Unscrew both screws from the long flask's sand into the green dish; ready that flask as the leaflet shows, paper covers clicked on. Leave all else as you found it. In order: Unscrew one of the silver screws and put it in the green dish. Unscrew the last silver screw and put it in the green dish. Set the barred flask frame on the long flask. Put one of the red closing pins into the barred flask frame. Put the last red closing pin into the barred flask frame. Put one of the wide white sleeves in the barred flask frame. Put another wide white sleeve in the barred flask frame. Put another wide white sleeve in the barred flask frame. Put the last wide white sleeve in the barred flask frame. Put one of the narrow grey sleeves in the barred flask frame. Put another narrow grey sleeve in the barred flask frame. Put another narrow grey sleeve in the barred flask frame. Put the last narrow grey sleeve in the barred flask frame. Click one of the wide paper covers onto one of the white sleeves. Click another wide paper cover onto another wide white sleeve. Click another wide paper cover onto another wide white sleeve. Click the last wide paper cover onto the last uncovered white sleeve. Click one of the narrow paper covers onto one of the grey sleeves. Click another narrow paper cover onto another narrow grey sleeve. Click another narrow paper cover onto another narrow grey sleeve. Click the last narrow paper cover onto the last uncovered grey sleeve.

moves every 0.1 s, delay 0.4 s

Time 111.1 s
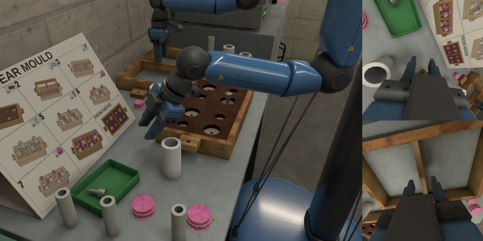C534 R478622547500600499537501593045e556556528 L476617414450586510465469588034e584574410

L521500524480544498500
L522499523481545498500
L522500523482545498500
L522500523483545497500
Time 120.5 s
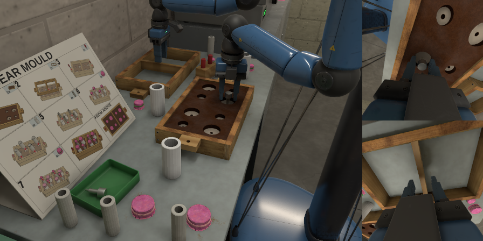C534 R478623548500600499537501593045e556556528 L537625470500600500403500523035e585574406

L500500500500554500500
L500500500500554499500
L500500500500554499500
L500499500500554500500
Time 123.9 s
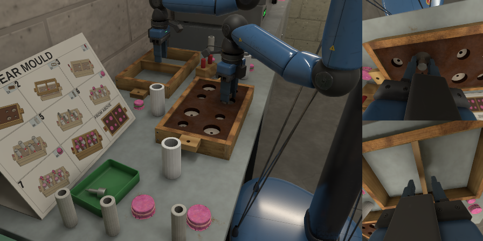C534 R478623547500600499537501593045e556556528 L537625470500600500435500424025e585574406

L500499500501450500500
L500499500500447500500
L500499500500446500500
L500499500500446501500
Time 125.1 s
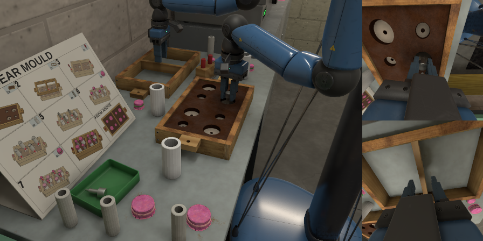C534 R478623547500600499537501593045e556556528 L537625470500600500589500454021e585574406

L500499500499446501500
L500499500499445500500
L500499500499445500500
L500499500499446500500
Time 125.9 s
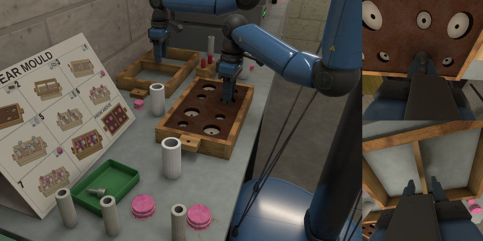C534 R478622547500600499537501593045e556556528 L538625470500600500536500593021e585574406

L500498500499446500500
L500497500500446500500
L500497500500446500500
L500497500500446500500
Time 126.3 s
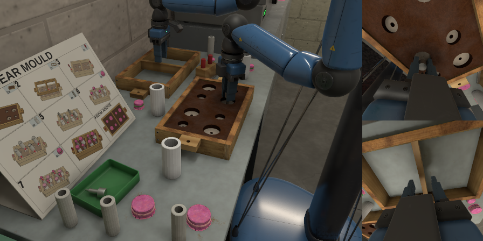C534 R478623548500600499537501593045e556556528 L538625470500600500456500590021e585574406

L500496500500446500500
L500496500500446500500
L500496500500458500500
L500496500500480500500
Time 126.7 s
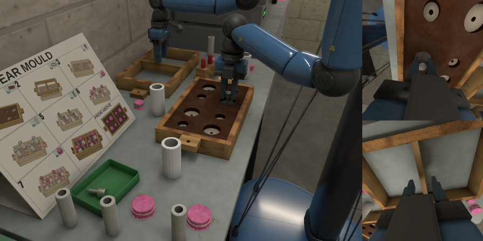C534 R478623548500600499537501593045e556556528 L538625470500600500404500527021e585574406

hold
hold
L500500500
hold
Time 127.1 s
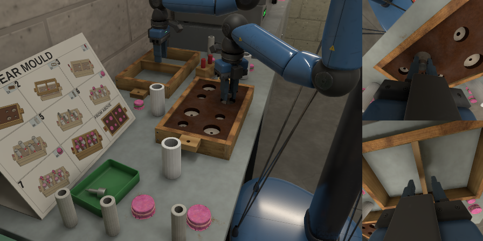C534 R478623548500600499537501593045e556556528 L537625470500600500408500461021e585574406

hold
hold
L501500500500500500514
hold
hold
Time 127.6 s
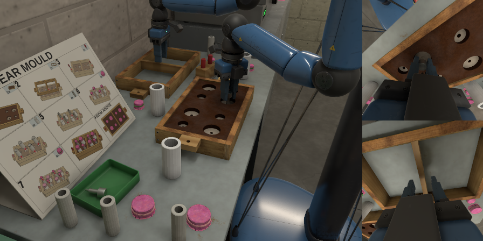C534 R478622547500600499537501593045e556556528 L537625470500600500409500459021e585574406

hold
L500499499500501500500
L500498499500519500500
L500497500500541500500
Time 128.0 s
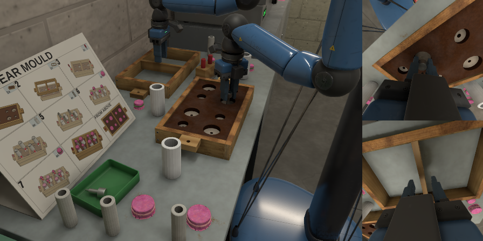C534 R478623547500600499537501593045e556556528 L537625470500600500409500459030e585574406

L500497500500551499500
L500499500500554499500
L500500500500554500500
L500500500500554500500
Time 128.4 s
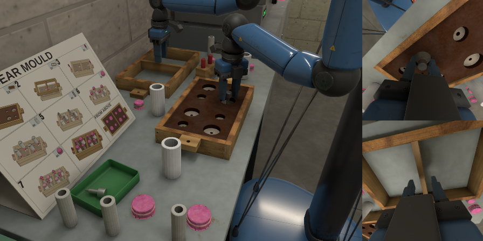C534 R478623548500600499537501593045e556556528 L538625470500600500404500471035e585574406

L500500499500554500500
L500500499500554500500
L501500500500554500500
L501500500500554500500
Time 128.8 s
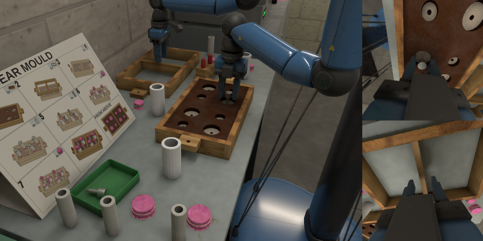C534 R478623548500600499537501593045e556556528 L537624470500600500413500549035e585574406

L500500500500554500500
L500500500500554500500
L500500500500554500500
L500500500500554500500
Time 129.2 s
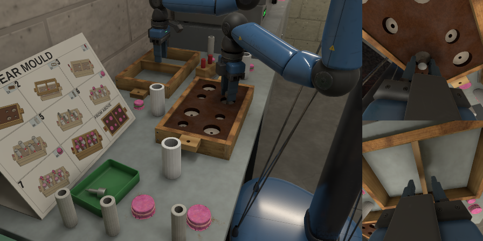C534 R478623547500600499537501593045e556556528 L538624470500600500478500597035e585574406

L500500500500554500500
L500500500500555500500
L500500500500555500500
L500500500500554500500
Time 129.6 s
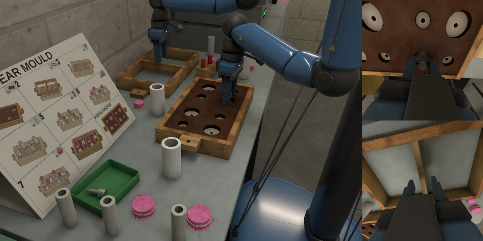C534 R478623548500600499537501593045e556556528 L538624470500600500557500582035e585574406

L500500500500554500500
L500500500500554500500
L500499500500554500500
L500499500500554500500
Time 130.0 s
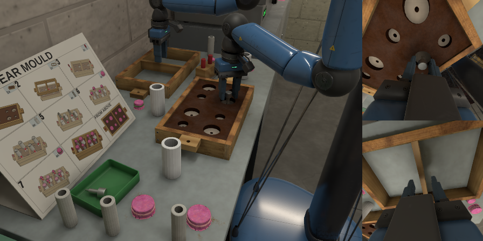C534 R478623547500600499537501593045e556556528 L537624470500600500599500512035e585574406

L500500500500554500500
L500500500500554500500
L500500500500554500500
L501500500500554500500
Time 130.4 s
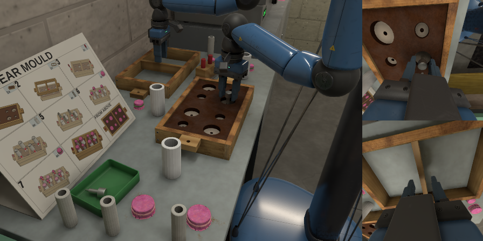C534 R478623547500600499537501593045e556556528 L537624470500600500576500435035e585574406

L501500500500554500500
L500500500500552500500
L500500500501535500500
L500500500501514500500
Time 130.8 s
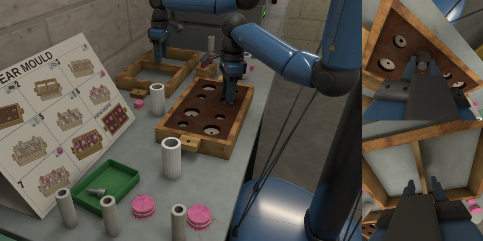C534 R478623547500600499537501593045e556556528 L537624470500600500502500400035e585574406

hold
hold
L500499500500499500465
hold
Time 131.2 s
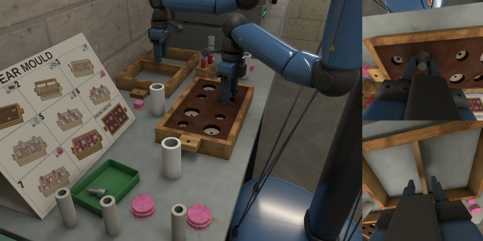C534 R478623548500600499537501593045e556556528 L537625470500600500437500423035e585574406

L500500500
hold
L500500500500499500500
L500500500500481500500
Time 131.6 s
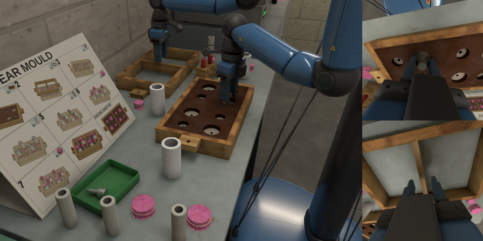C534 R478623547500600499537501593045e556556528 L537625470500600501435500424035e585574406

L500500500500459500500
L500500500500449500500
L500500500500447500500
L500500500500446500500
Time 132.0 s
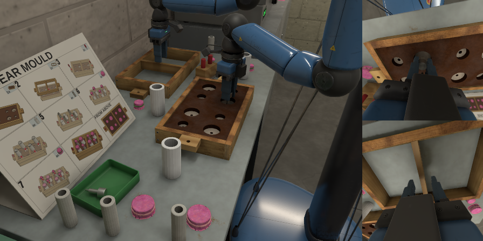C534 R478623548500600499537501593045e556556528 L537624470500600500435500424021e585574406

L500500500500445500500
L500500500500446500500
L500500500500446500500
L500500500500446500500
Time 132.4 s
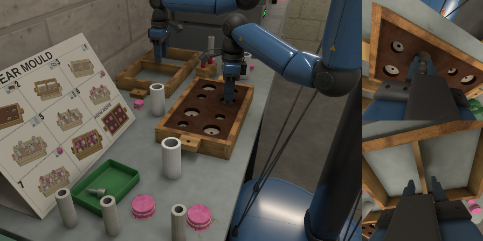C534 R478623547500600499537501593045e556556528 L537624470500600500501500400021e585574406

L500500500500446500500
L500500500500446500500
L500500500500446500500
L500500500500446500500
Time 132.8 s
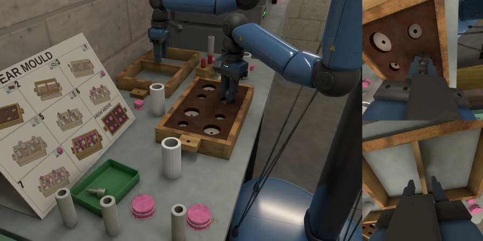C534 R478623547500600499537501593045e556556528 L537624470500600500575500434021e585574406

L500500500500445500500
L500500500500445500500
L500499500500446500500
L500499500500446500500
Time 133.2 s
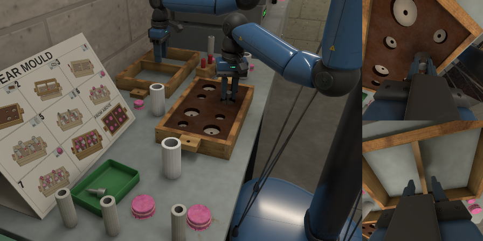C534 R478622547500600499537501593045e556556528 L537624470500600500599500511021e585574406

L500499500500446500500
L500499500500446500500
L500499500500446500500
L500499500500446500500
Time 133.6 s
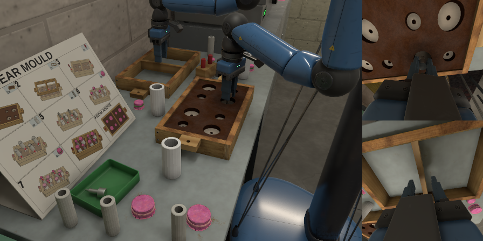C534 R478623547500600499537501593045e556556528 L538624470500600500558500581021e585574406

L500499500500446500500
L500498500500445500500
L500498500500445500500
L500498500500446500500
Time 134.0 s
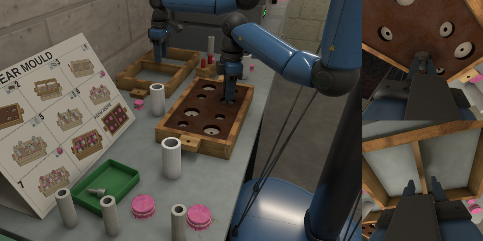C534 R478622547500600499537501593045e556556528 L538624470500600500479500598021e585574406

L500497500500446500500
L500497500500446500500
L500496500500448500500
L500496500500465500500
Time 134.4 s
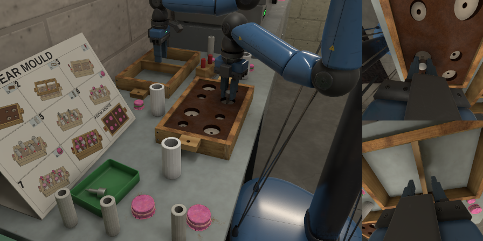C534 R478623548500600499537501593045e556556528 L538624470501600500413500549021e585574406

L500496500500486500500
hold
hold
L501500500500500500500
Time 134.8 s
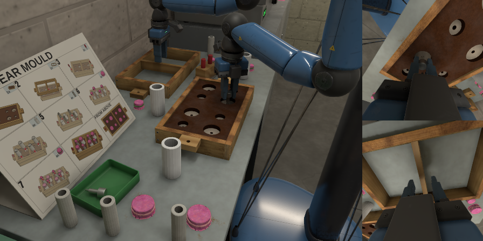C534 R478623548500600499537501593045e556556528 L538624470500600500405501470021e585574406

hold
hold
hold
L500500500500500500514
hold
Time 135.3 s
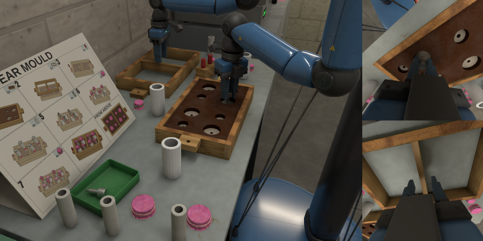C534 R478622547500600499537501593045e556556528 L538624470500600500409500458021e585574406

hold
hold
hold
L500499499500515500500
L500497499500538500500
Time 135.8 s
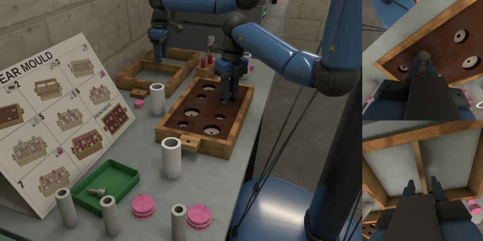C534 R478623547500600499537501593045e556556528 L537624470500600500409500458028e585574406

L501497500500550500500
L501499500500553500500
L500500500500554500500
L500500500500555500500
